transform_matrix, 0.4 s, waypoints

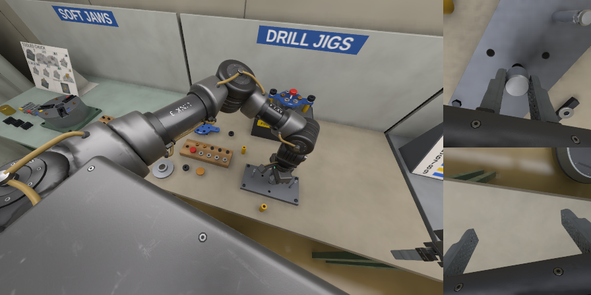R 361 -441 170, 0 0 -100, -51 86 0, 110. L 456 -45 60, 0 0 -100, 87 49 0, 29. Base. Head 27 54. Camera 116 33 660, 52 27 -81, 45 -89 0
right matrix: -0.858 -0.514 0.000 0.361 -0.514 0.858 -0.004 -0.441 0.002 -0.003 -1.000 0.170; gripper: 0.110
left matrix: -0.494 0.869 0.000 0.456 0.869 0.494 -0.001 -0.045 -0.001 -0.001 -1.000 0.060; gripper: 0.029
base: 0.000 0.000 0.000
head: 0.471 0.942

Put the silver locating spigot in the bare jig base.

right matrix: -0.858 -0.514 0.000 0.361 -0.514 0.858 -0.004 -0.440 0.002 -0.003 -1.000 0.170
left matrix: -0.495 0.869 0.000 0.456 0.869 0.495 -0.001 -0.043 -0.001 -0.001 -1.000 0.059; gripper: 0.000
